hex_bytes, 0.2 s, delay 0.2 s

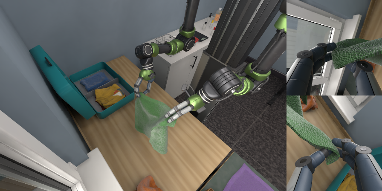R 1 628 527, -35 62 -70, -86 -51 -2, 0, tips 0 -6 145, 12 4 146, -12 5 147. L 121 500 305, -84 40 -37, 25 89 39, 0, tips 0 5 145, 12 -4 146, -12 -8 147. Base. Camera 942, 3 77 64, 100 -3 0

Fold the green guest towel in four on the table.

7C88B27EE78C732774FFF8008008008008008008008008007828E486976C73E743FFF800800800800800800800800800800800800
